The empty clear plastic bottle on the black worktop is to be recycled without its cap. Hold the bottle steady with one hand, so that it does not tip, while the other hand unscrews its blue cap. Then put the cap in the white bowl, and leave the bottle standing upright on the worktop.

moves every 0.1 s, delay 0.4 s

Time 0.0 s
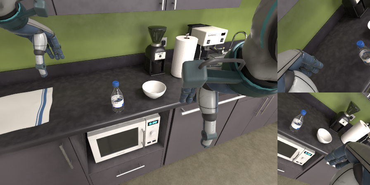C535 R529552303500600500495500600093t515490622i521603619m504605623r487605619l472601598e600528229 L438543350501600500505500400093t515510622i521397619m504395623r487394619l472398598e395561290

hold
R500502500 L500502500
R500508500e500508500 L500508500e500508500
R500516500e500517500 L500516500e500516500
R500523500e500522500 L500523500e500522500
R500527501e501522500 L500527501e498525499
R500524501e501521500 L500524500e499523499
R500522500e500521500 L500521500e500521500
R500520499e500521500 L500520500e500520500
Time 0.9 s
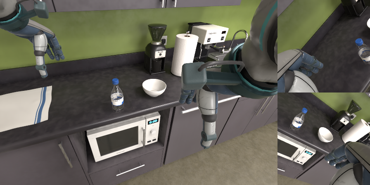C535 R529552303500600500495500600093t515490622i521603619m504605623r487605619l472601598e600527230 L438543350501600500505500400093t515510622i521397619m504395623r487394619l472398598e395560290

R500520499e500521500 L500520500e500521500
R500520500e500520500 L500520500e500521500
R500519501e500520500 L500519500e500519500
R500514500e498519500 L500515500e502516501
R500506500e498511500 Le502509502
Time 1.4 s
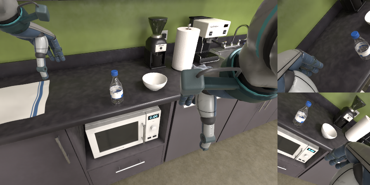C535 R529554303500600500495500600093t515490622i521603619m504605623r487605619l472601598e600527229 L438545350501600500505500400093t515510622i521397619m504395623r487394619l472398598e394561289

hold
hold
hold
R500501500
hold
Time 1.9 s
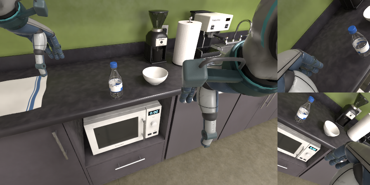C535 R529552303500600500495500600093t515490622i521603619m504605623r487605619l472601598e600528229 L438542350501600500505500400093t515510622i521397619m504395623r487394619l472398598e395561290

Li499500500m500504501r500501500
Li497500500m500521500r500515503l500505503
Li496500500m501551487r500544498l502527507
Li496500500m502558471r503565474l506553497
Li497500500m502542470r504556459l509559476
Lm501519479r503529466l507540470
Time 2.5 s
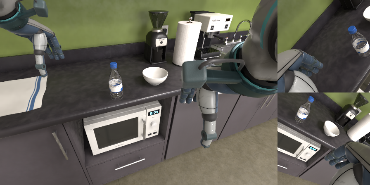C535 R529552303500600500495500600093t515490622i521603619m504605623r487605619l472601598e600528229 L438543350501600500505500400093t515510622i521397619m504397623r487395620l472399598e395561290

Lr502509480l504516477
Lm500504493r500502493l502504491
R499500500 L499500501t500495500i500504501r500501495l502502493
R494502500498498503500 L495497505502501504500t500488500i499511503l502502495
R487504501495494506500 L490494510505502508500t500488500
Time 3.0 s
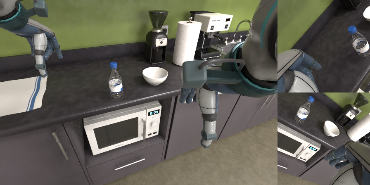C535 R529552303500600500495500600093t515490622i521603619m504605623r487605619l472601598e600528229 L438543350501600500505500400066t515510622i516397619m506461593r491467585l480464580e395561290

R479507503492491510500 L484490517509502513500t500489500i500507502m500500499
R471508504491489513500 L478487524511503517500
R465507506490487517500e500513528 L473484528513503520500t500491500i500508501m500501498r500501498l501500499
R462505508490487520500e500517532 L471483528514504523500t500499500i500503501m501500500r500500499l501500500
R463502512492488522500e500520532 L472481527514504524500t500499500i500504501
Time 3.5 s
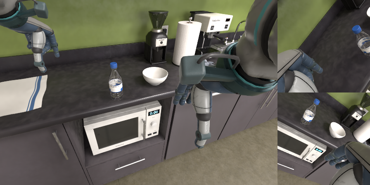C535 R524553303494600495489505599093t515490622i521603619m504605623r487605619l472601598e600529232 L435541354493600506503506400049t515499622i515407621m506464587r491468579l481468571e395561290

R464498515494490524500e499521531 L474479526513503524500t500499500i500502500m500499501
R465494521496493525500e498523530 L475477523512502525500t500499500i500502500
R467491527498496526500e497524529 L476476521511502526500t501488499i501515500m500501498r500501498l501500498
R472489535500501527500e496524526 L478475519510501526500t500499500i499500500m500501500r500501500l501500500
R477488543501505527500e495525524 L480473517510501526500t500502500m500500501
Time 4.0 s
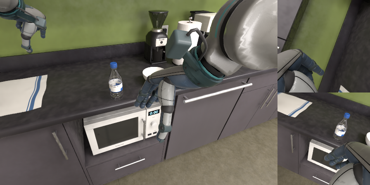C535 R504555307465590474463512592093t515490622i521603619m504605623r487605619l472601598e599535246 L419530369456585530489528405039t515493622i515412622m507464587r491468578l481468571e396561291

R484490550503509525500e494523522 L483472514509501526500i499493500m500499501r500500501
R490493556504513523500 L485472512508500527500
R498498557504516519500 L487472510508499527500
R505503557504518515500 L489472509507499527500
R510507556504520511500 L492473508506498527500
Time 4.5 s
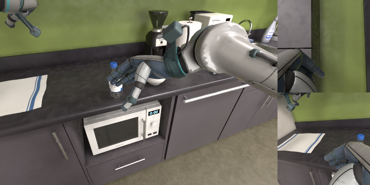C535 R487549325428564472460494591093t515490622i521603619m504605623r487605619l472602598e596547262 L406515380425548545471537412035t515489622i515415623m506464587r491469578l482468570e396561292

R515512556503522509500e488487502 L495473507506498527500
R518517552502522506500 L499474505506498527500
R520522548501522503500 L501475504505497527500
R523525544499522501500 L503477503505496527500
R524527541499521500500 L504479502504496526500
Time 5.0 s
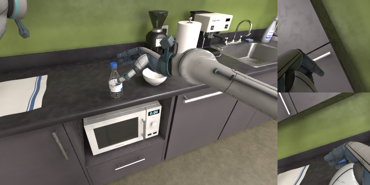C535 R488549357409541502493480598093t515490622i521603619m504605623r487605619l472602598e592552269 L399498386411500545456529415037t515491622i515414623m507463587r491469579l482468570e396562292

R513529539500519505500 L506481502504497525500
R496532535502516511500 L508483503504497523500
R484530527504511513500 L507486503503497520500
R479526519505508513500e464523518 L507487502502497517500
R482519513504505511500e484525517 L506490500502498513500
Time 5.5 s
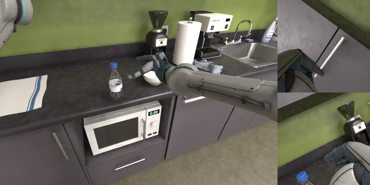C535 R498563382414536535531482593093t515490622i521603619m504605623r487605619l472602598e573534267 L401483387420453537452513414037t515491622i515414623m507463587r491469579l482468570e396563292

R487514509502503508500e493521513 L505492499502499510500
R493507505501502505500e497512507
R497503501e499504502 L500499500
L500500500500500500500
hold
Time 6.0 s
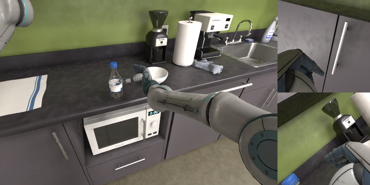C535 R490576394414515550548486587093t515490622i521603619m504605623r487605619l472602598e549540276 L405475388438428531453503412037t515491622i515414623m507463587r491469579l482468570e396563292

hold
hold
Re504501501
Re515506504
R500501500e524512507
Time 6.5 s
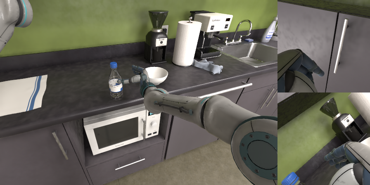C535 R488577395415512551549486586093t515490622i521603619m504605623r487605619l472602598e548544278 L406474388440426530454502411037t515491622i515414623m507463587r491469579l482468570e395563292

R501501501e526516507
Re525518506
Re523520506
Re521521506
R498503501t500505500i500496501m500495500r500495500l500497502e514521506 L501499500500499502500
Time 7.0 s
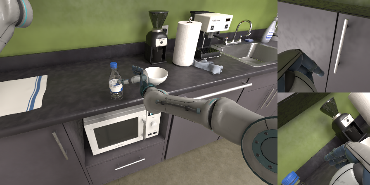C535 R488577395415512551549487586093t515490622i521603619m504605623r487605619l472602598e554546279 L406474388440426530454502411037t515491622i515414623m507463587r491469579l482468570e395564292

R493508505e500518506 L504499501500499506500
R486514508t500505500m500495500r500495500l500497502e487517507 L507498502500498510500
R479518511500500499500t500504500m500496500r500496500l500497502e478520508 L510498504500497515500
R477521513 L513497504500496519500
R477521513500501500500i500497501m500498500 L515497504501496520500
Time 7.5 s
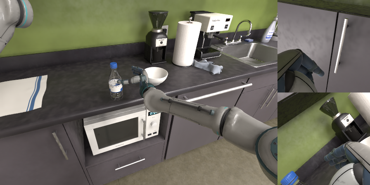C535 R488578396415512551549487586093t515493622i521601620m504603623r488603620l472600599e564557283 L406474388441425530454501411037t515491622i515414623m507463587r491469579l482468570e395564292

R478520512 L515497504501496519500
R480518510 L513499504500497517500
R481514508501500500500e475531500 L511499502500498514500
R485509505e482533499 L508500501500498510500e499500498
R495508505500501500500e490528497 L505500501500499506500
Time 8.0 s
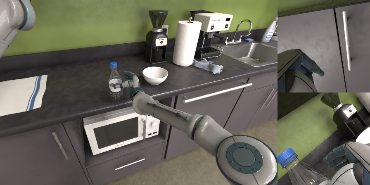C535 R476588402415513551549486586086t515497622i521598621m504598623r488597620l472596601e553568287 L414471389465410526462488408037t515491622i515414623m507463587r491469579l482468570e395564292

R501505503e496514498 L503500501500499503500
R502502501e499506501
hold
hold
Rt500505500i500485502m500495500r500496500l501496502 L505501501501499507500
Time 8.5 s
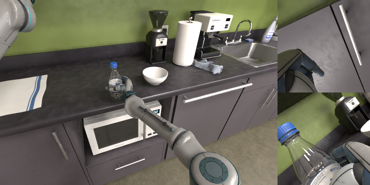C535 R470594406415513551550486586085t515498622i521597621m504598623r488597620l472596601e541584287 L419471390483405524469482407037t515491622i515414623m507463587r491469579l482468570e396563292

L512503503501498514500
Ri500487501m500495500r500496500l500496502 L519506505501497521500
Rt500504500i500493500m500495500r500496500l500496502 L524509506502495528500
Rt500504500i500494500m500495500r500496500l500496502 L527514507502495531500
Rt500504500i500494500m500495500r500496500l500496501 L528518508502495533500
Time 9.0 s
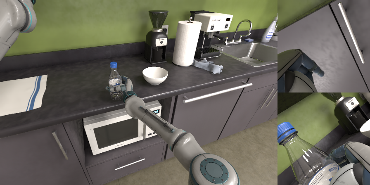C535 R470594406415512551550486586077t515500622i521589622m504595623r488595620l472594602e541586287 L421471391490403523472480406037t515491622i515414623m507463587r491469579l482468570e396564292

Rt500504500i500495500m500495500r500496500l500496501 L527522508503496534500
Rt500504500i500495500m500495500r500496500l500497501 L527527508503497534500
Rt500499500i500501500m500495500r500496500l500501500 L525532508503497533500
Rm500495500r500496500l500501500 L522534507503497533500
Rm500495500r500496500l500497501 L519539507502498534500
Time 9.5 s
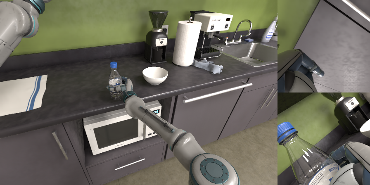C535 R470594406415512551550486586061t515506622i521576623m504588623r488589620l472588605e541585287 L437478394540411521494475403037t515491622i515414623m507463587r491469579l482468570e396564292

Rm500495500r500496500 L516541506502500534500
Rm500495500r500496500l500496501 L513546505502501534500
Rm500495500r500495500l500495501 L510548504502502534500
Rm500495500r500495500 L505550503502503534500
Rm500495500r500495500 L501552502501503533500
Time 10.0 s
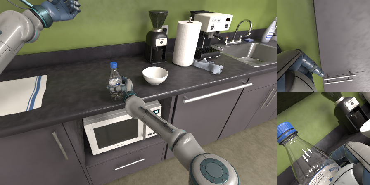C535 R470594406415512551550486586058t515505622i521577623m504580623r488583620l472585606e541585287 L451499398585451520513483402037t515491622i515414623m507463587r491469579l482468570e396565293

Rm500495500r500495500l500498501 L497556500501504531500
Rm500495500r500494500l501487501 L495558498501505525500
Rm500495500r500494500l501488501 L498562496501504508500
Rm500495500r500494500l501493500 L504562496502502491500
Rm500495500r500494500l500496500 L512552498502501487500
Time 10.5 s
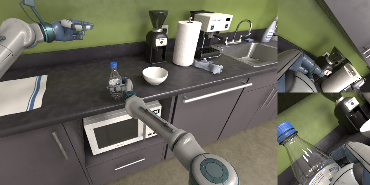C535 R470594406415512551550486586054t515505622i521577623m504572623r488576620l472579607e541585287 L455529400598510516516497401037t515491622i515414623m507463587r491469579l482468570e396566293

Rm500497500r500494500l500502500 L520539500501500491500
Rt500515499i500493499m500497498r500498500l500499500 L522526501500500495500
Rt501529496i499486498m500494497r500499499l500499500 L517516501
Rt502538492i499481497m500490496r500500499l500499500 L509508501
Rt501534492m500488495r500494498l500497500
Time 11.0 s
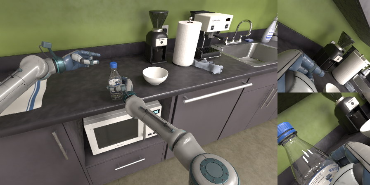C535 R470594406415512551550485586052t515505622i521577623m504566623r488567620l473568608e542585287 L458559399599512512512501401037t515491622i515414623m507463587r491469579l482468570e391576288

Rt500531492m501487495r501492498 L500500500
R500500500t499529492
Ri500482496l501498500 L500500501500501500500
L500499504500505500500
L501499507500510500500
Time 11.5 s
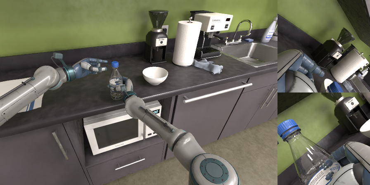C535 R470594406415512551550486586041t517513622i520573623m504566623r487567619l472568608e541585287 L464565399599509512512500401037t515491622i515414623m507463587r491469579l482468570e391577288

Rt498529492i500484497r500493498 L502498511500516500500
L503497514500521500500
L504496513500522500500
L506496511500521500500
Rt497529492l500499500 L505496509500517500500
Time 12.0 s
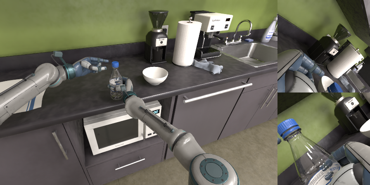C535 R470594406415512551550486586040t517513622i520572622m505566622r488566619l473568608e541586287 L464565401600509501501500400037t515491622i515414623m507463587r491469579l482468570e393575292

L504497506500512500500
L501499503500507500500
L500500500
hold
Rt496529492l501499500
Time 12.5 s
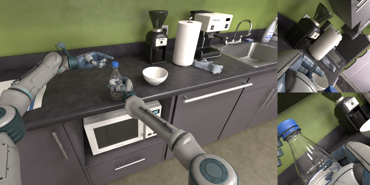C535 R470594406415512551550486586041t517513622i521572622m505566622r488566619l473568608e541585287 L467563406593509465465500406037t515491622i515414623m507463587r491469579l482468570e414570312

Lt499497500i500503500
Ri500484497m500489496l501500500 L504502499t499495500i500506500
L510503498t500495500i500506500
L515504496t500498500i500507500
Rl500501500 L519505495t500499500i500507500
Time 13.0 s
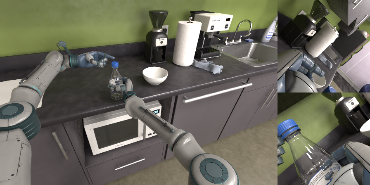C535 R470594406415512551550486586041t516513622i521572622m505566622r488567619l473569608e541586287 L467563406592509461461500408037t515491622i515414623m507463587r491469579l482468570e422570317

L517504495t500499500i500506500e490503495
L513503497t500497500i500505500
L507502498t500496500
L503501499t500496500i500503500
Lt500496500i500503500
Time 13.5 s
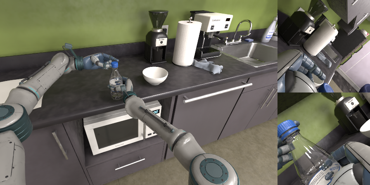C535 R470594406415512551550486586041t515514622i521572622m504566623r488567619l473571608e541586287 L474565404592509461461500408027t515486622i515425623m507463587r491469579l482468570e417570314

L501500500t500497500i500503500
Lt500495500i500503500
L501500500t500495500i500503500
L501500500t500495500i500504500
L502500500t500495500i500504500
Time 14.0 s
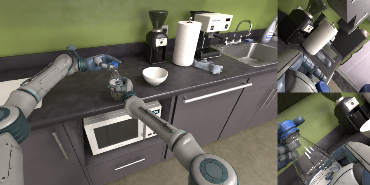C535 R470595406415512551550486586041t515514622i521572622m504566623r488567619l473571608e541586287 L477566403592509461461500408020t515481622i515430623m507463587r491469579l482468570e416571313

Lt500495500i501505500
L502501500t500497499i501505499
Lt500500499i500501500
Lt501486496i501511498m500501499r500500498l501500499
Rt499529492i500485497r501493498l499500500 L502500501500495499500t503470488i504526490m500502496r500501496l501500497
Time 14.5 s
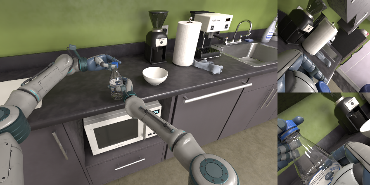C535 R470595406415512551550486586041t515514622i521572622m504566623r488567619l473571608e541586287 L477566403592509461461500408011t515475622i515435623m507463586r491469579l482468570e416571313

L503500500500488499500t505457478i508540480m500502496l502501496
Ri500484497r501492498l500502500 L502501500500482500500t506457477i507538480m500502496r500501496l502501496
Rl501500500 L502500500501479500500t506457476m500501496r500501496l502500496
L502501501500478500500t506458477m500501496r500501496l501501496
Rl500501500 L503501502500477500500i506532482m500501496r500501496l501501496
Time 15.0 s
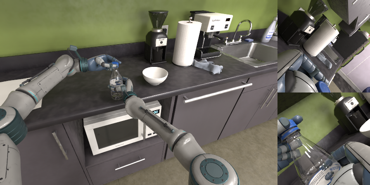C535 R470595406415512551550486586041t515514622i521572622m504566623r488567619l473571608e541586287 L478566404594508466466500406004t515473621i518442621m507465583r491469576l482468568e414571312

L502501502500477500500t506458478m500501496r500501496l501501496
L501502502500477500500i507533482m500501497r500501496
L502501502500480500500t506460479r500501496
L503501502500484499500i506529483r500501496l500499498
L501500502500486499500
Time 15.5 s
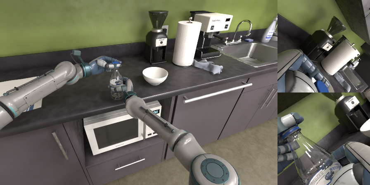C535 R470595406414512550549486586041t515514622i521573622m504566623r488567620l473572608e541586287 L480566405600509504504500400001t516471621i517445621m507465575r492471571l483470562e400571300

L499499502500484499500m500502498r500500496
L497499503499477499500
L495498504499470499500i506527485m500502498l500500499e547426495
Rt500524494i499482497 L494498503500469500500e554437497
L496498503500473500500
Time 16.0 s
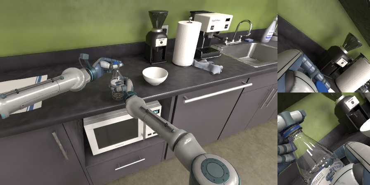C535 R470595406414512550549486586035t515518621i521572622m505564622r488565619l473573608e542586287 L480566406594509533533501406000t516471620i517449620m507465573r492472567l483470558e398560294

L497498503500480500500
L498498503500487500500m501502498r500499498
Rm500493497r500495499 L499498502500493500500
hold
hold
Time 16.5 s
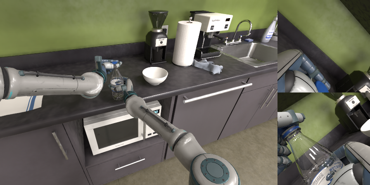C535 R470594406414513550548486586035t515518621i521573623m504563622r488565619l473573608e541586287 L477566408570509570571500429000t517471620i517448620m506466572r492472565l483469556e417531292

Rt501524494m500493498r500497499 Lt503470487i504520490
L500498500t501491498i501506498r500500499
L500498498t500501500i500499500r500500501
L499499497t500503500i500498501r500500501
L499499496500505499500t500504500i499496501m500500501l500500501
L499499496500512499500t500514501i498479502m499499508r500500503l500500505
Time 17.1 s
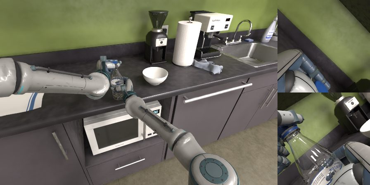C535 R470594406415513551550486586034t515518621i521572623m504563622r488564619l473573608e541585287 L477566408564509576576500436000t517470620i517448620m507467570r492471564l483469556e425526292

L498501496499519500500t500516501i498476502m499498509r499498506l500501507
Rr500495499 L498501497499524501500t499509501i499485501m500499507r499498508l500499507
L498501498498528503500t499498500m500500507r499499506l500499505
L498500498497531505500t499493500i500501500m500499506r500500505l500499503
Rt502524494r500497499 L495499500496531510500r500499504l500499502
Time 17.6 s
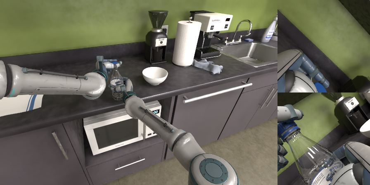C535 R470594406415512551550486586034t514518621i521572623m504563622r488565619l473573608e541586287 L477565406570508571571500430009t516477621i516439622m507467572r492471566l483470557e419529290

L491497503496529516500m500498504r500499503l500499506
L491494503497529520500t500499500r500499502
R501500500 L494489503499528526500m500499502l500499504
L497486503502527533500
L502487502505525538500
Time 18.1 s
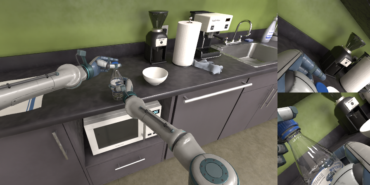C535 R470594406415512551550486586034t514518621i521572623m504563622r488564619l473573608e541586287 L477564404595517527527500404022t515482622i515424623m507466584r491470576l482469565e398556291

L506492501508522540500
R500500500 L507496500512519540500
L507500498515517539500
L506502498515513534500
L504504498513510528500
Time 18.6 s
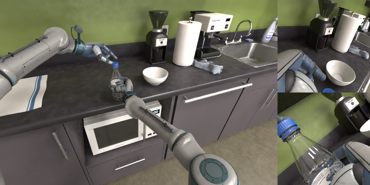C535 R470594406415512551550486586034t514518621i521572623m504563622r487565619l473573608e541586287 L474561404574565484477501403022t515481622i515424623m507464586r491469578l482468570e415550305

L503504498511507521500
L502503499508505514500
L501502499504503507500
hold
Rt503524494r501496499
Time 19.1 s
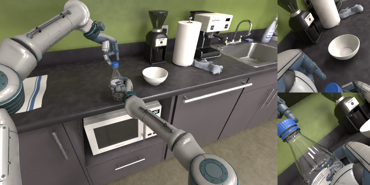C535 R470594406415512551550486586034t514518621i521572623m504563622r487565619l473573608e541586287 L475563404514599493450500413022t515481622i515424623m507464586r491469578l482468570e431539308

hold
Lt500496500i500511499
L501501499
L502501497t500496500
L503501497t500496500
L503501497501500501500t500496500i500497500
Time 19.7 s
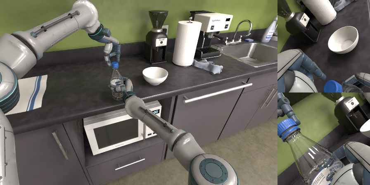C535 R470594406415512551550486586034t515518621i521572623m504563622r488564619l473573608e541586287 L475564404500600500446500416022t515481622i515424623m507464586r491469578l482468570e431537306

Lt500496500
L500501499500500500500t500497499i500502500
Lt501493498i502511499m500501497r500501496l501501497
L500500500t501493498i501510499m500502496l501501496
L501500500500497500500t501491498i501510499m500502496r500501496l502501496
